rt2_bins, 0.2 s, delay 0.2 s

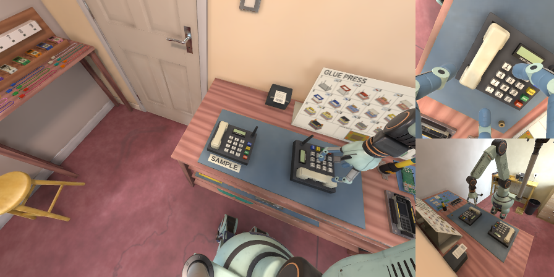R 376 -135 966, -4 0 -100, 100 6 -4, 78, tips 0 -47 147, 40 24 147, -40 23 147. Base. Camera 33 235 1508, 44 18 -88, 38 -92 0

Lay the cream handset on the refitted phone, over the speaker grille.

1 128 128 128 128 128 128 115 128 128 128 128 128 128 128 128 128 128 128 128
